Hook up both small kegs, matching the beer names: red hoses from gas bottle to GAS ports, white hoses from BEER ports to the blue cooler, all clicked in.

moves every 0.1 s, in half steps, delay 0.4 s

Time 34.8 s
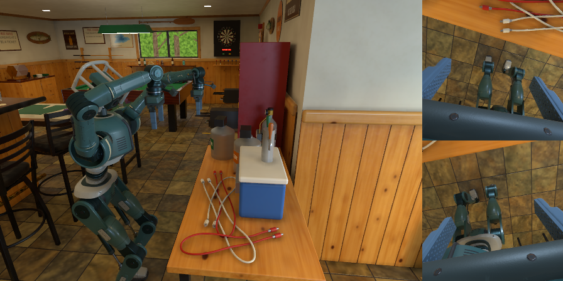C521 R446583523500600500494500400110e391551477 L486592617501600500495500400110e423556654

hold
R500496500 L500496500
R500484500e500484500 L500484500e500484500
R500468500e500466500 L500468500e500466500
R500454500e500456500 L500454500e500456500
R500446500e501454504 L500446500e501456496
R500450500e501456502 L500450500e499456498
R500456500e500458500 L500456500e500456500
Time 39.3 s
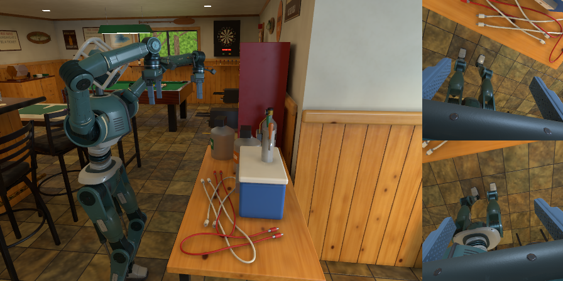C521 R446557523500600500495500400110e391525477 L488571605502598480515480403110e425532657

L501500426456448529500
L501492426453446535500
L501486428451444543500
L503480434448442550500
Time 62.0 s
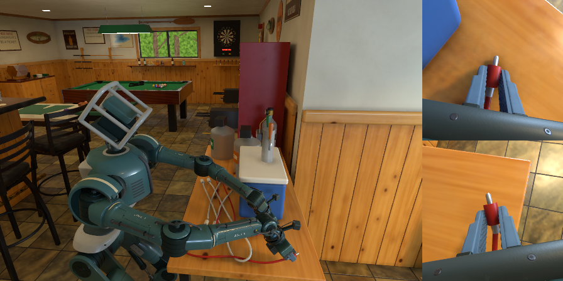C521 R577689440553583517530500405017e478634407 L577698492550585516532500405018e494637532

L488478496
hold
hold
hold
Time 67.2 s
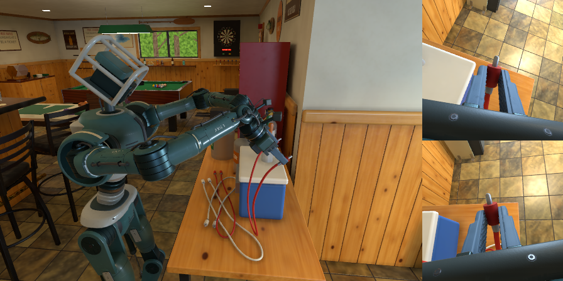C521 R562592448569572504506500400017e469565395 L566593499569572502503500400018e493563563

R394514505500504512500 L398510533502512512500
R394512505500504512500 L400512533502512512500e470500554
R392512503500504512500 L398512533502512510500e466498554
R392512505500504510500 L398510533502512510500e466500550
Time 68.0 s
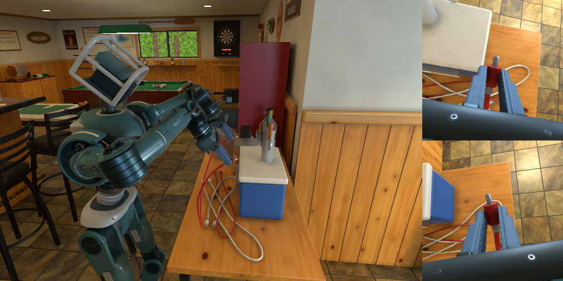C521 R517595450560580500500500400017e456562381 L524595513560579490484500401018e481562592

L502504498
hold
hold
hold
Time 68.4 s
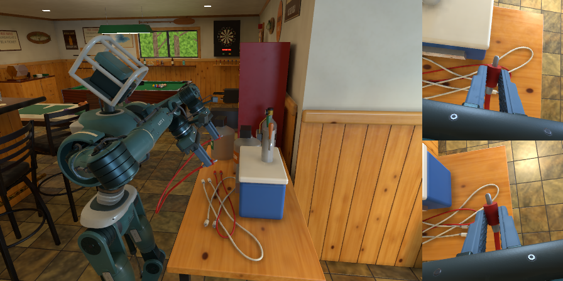C521 R503596451557582499499500400017e452560379 L510596517556582488479501402018e476562598

hold
hold
R500498500
hold
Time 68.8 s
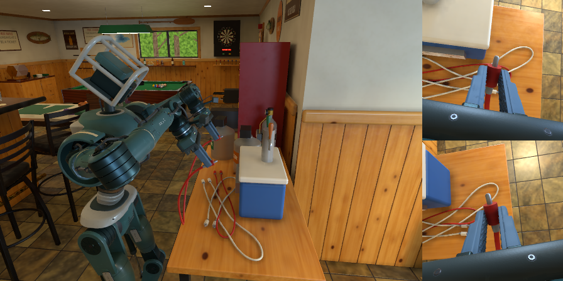C521 R503596451556583499498500400017e453561379 L511596517556582488479500402018e477562598

hold
hold
hold
hold
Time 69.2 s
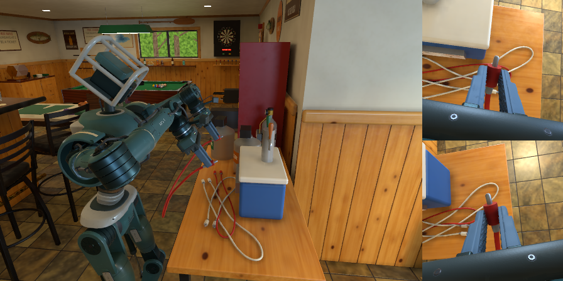C521 R503597451556583499498500400017e453561380 L511596517555582488479500402018e477562598

hold
hold
hold
hold
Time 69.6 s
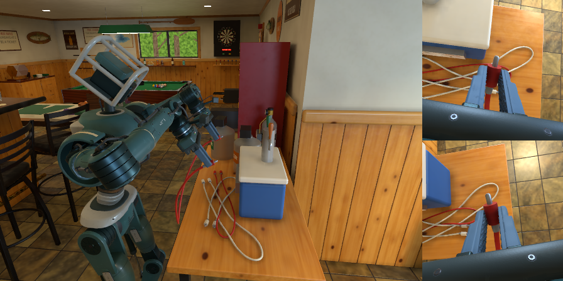C521 R503596451556583499498500400017e453560380 L511596517555582488479500402018e477562598

hold
hold
hold
hold
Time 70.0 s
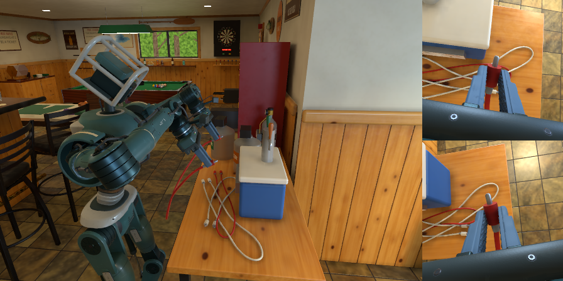C521 R503596451556583499498500400017e453560380 L511596517555582488479500402018e477562598

hold
hold
hold
hold
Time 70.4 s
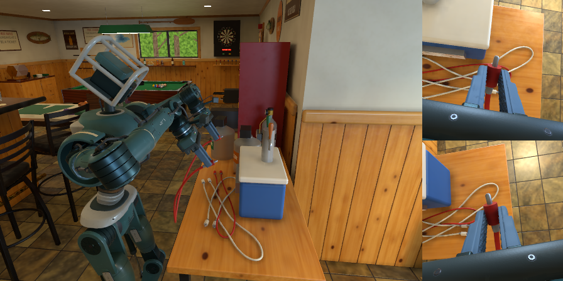C521 R503596451556583499498500400017e453560380 L511596517555582488479500402018e477562598

hold
hold
hold
hold
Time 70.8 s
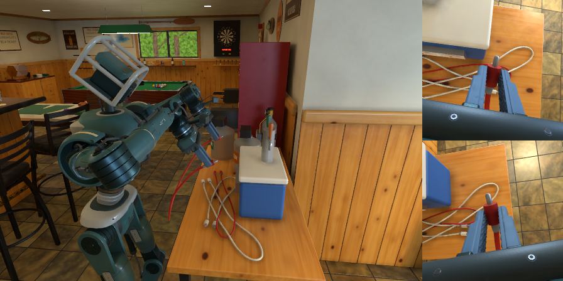C521 R503596451556583499498500400017e453560380 L511596517555582488479500402018e477562598

hold
hold
hold
hold
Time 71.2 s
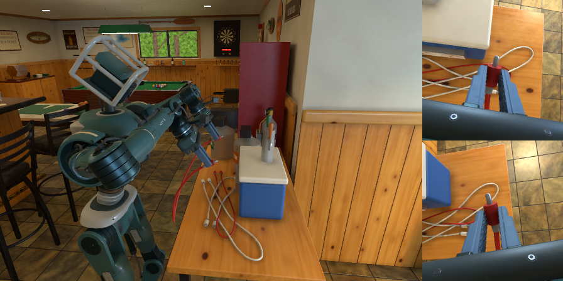C521 R503596451556583499498500400017e453560380 L511596517555582488479500402018e477562598

hold
hold
hold
hold
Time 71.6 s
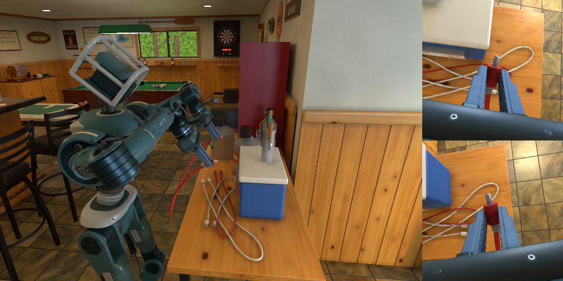C521 R503596451556583499498500400017e453560380 L511596517555582488479500402018e477562598

hold
hold
hold
hold
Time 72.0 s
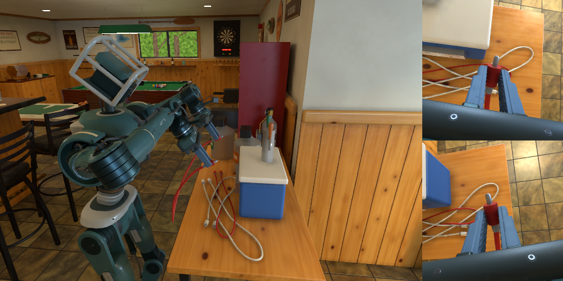C521 R503596451556583499498500400017e453560380 L511596517555582488479500402018e477562598

hold
hold
hold
hold
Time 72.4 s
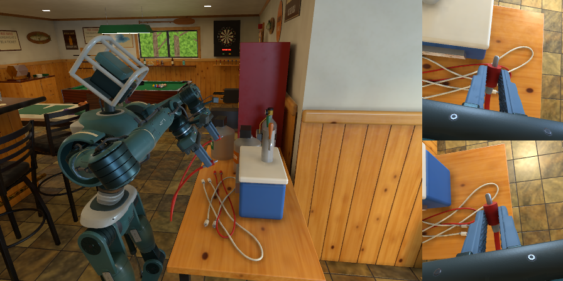C521 R503596451556583499498500400017e453560380 L511596517555582488479500402018e477562598

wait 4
B500502500
B500503500
B499505500
B499506500
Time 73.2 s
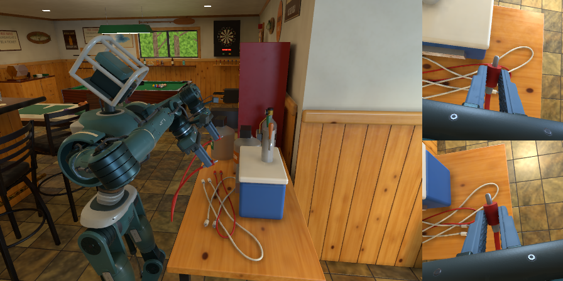C521 R503596451556583499498500400017e453560380 L511596517555582488479500402018e477562598

B499509499
B499510499
B499512499
B499513499
